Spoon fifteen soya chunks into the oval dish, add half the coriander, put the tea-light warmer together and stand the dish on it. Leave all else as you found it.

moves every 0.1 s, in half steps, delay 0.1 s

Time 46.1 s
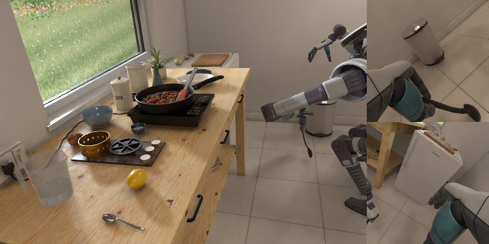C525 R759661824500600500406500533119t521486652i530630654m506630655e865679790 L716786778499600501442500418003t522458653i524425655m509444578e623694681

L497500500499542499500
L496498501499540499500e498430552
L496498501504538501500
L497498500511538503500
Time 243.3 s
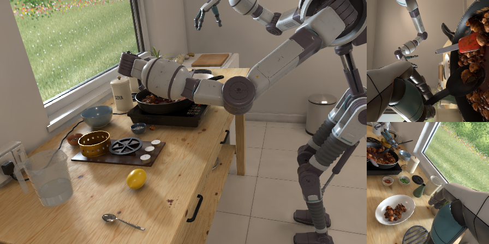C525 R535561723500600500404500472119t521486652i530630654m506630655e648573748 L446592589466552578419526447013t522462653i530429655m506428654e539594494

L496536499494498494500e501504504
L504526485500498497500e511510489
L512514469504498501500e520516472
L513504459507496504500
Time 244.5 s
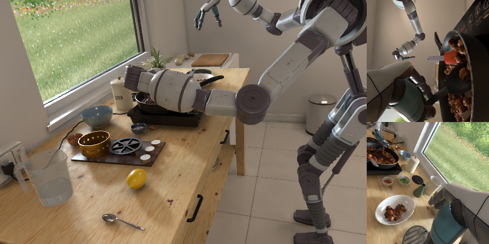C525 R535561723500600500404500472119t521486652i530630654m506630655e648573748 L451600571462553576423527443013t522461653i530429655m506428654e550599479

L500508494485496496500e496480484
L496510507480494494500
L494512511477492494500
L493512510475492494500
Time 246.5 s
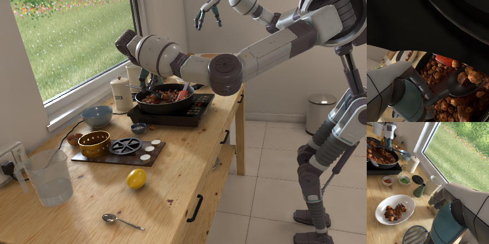C525 R535561723500600500404500472119t521486652i530630654m506630655e648573748 L446603578479598504435489424013t522461653i530429655m506427654e526571504

L491472520490490484500
L497476508495482489500
L504484501497474494500
L506484494501468499500
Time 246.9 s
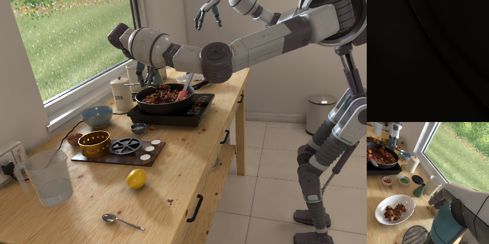C525 R535561723500600500404500472119t521486652i530630654m506630655e648573748 L445598581489599497442492419013t522461653i530429655m506427654e524567508

L506486492503466500500
L507486490503466500500
L509488492503468500500
L507488493504468499500
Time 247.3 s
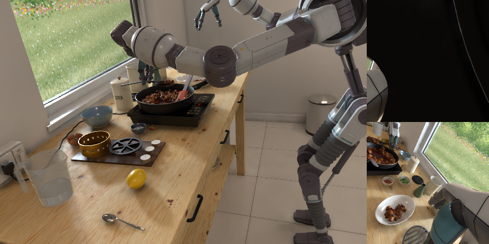C525 R535561723500600500404500472119t521486652i530630654m506630655e648573748 L447595580491599496463492407013t522461653i530429655m506427654e527569500

L507488493504468499500
L506488492503466500500
L507486493503466500500
L509486492504466499500
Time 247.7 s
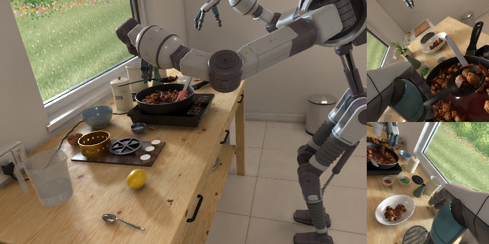C525 R535561723500600500404500472119t521486652i530630654m506630655e648573748 L448593578492600495486494401013t521461653i530429655m506427654e530571493

L509488492504468499500
L506488492503468500500e516498462
L507490493503468500500
L506488494503474500500
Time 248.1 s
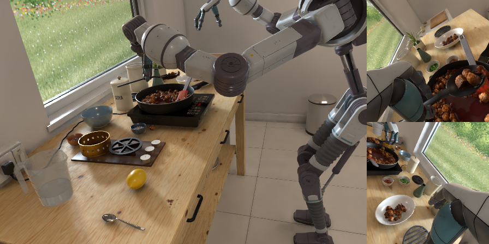C525 R535561723500600500404500472119t521486652i530630654m506630655e648573748 L449590577494600496510496401013t521461653i530429655m506427654e534572485

L504492496503480500500
hold
L501498499
hold
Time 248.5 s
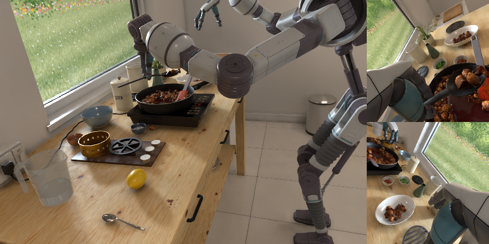C525 R535561723500600500404500472119t521486652i530630654m506630655e648573748 L450589576494600496522498403013t521461653i530429655m506427654e535572483

hold
hold
hold
hold
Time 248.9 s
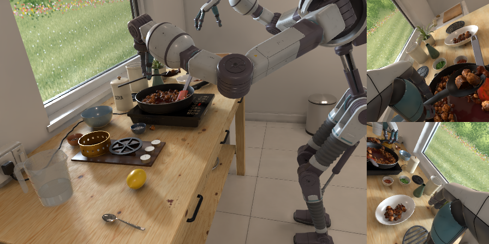C525 R535561723500600500404500472119t521486652i530630654m506630655e648573748 L450589576494600496522498402013t521461653i530429655m506427654e535572482

hold
hold
hold
hold
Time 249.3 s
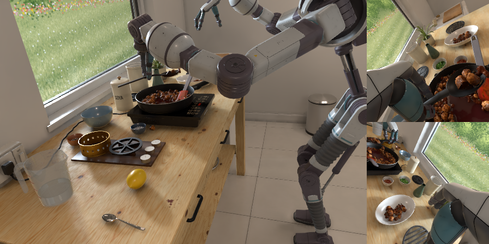C525 R535561723500600500404500472119t521486652i530630654m506630655e648573748 L450589576494600496522498402013t521461653i530429655m506427654e535572482

hold
hold
hold
hold
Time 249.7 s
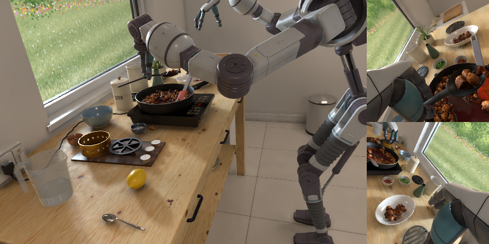C525 R535561723500600500404500472119t521486652i530630654m506630655e648573748 L450589576494600496522498402013t521461653i530429655m506427654e535572482

hold
hold
hold
hold
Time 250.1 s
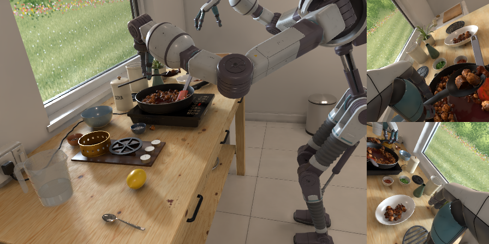C525 R535561723500600500404500472119t521486652i530630654m506630655e648573748 L450589576494600496522498402013t521461653i530429655m506427654e535572482

hold
hold
hold
hold
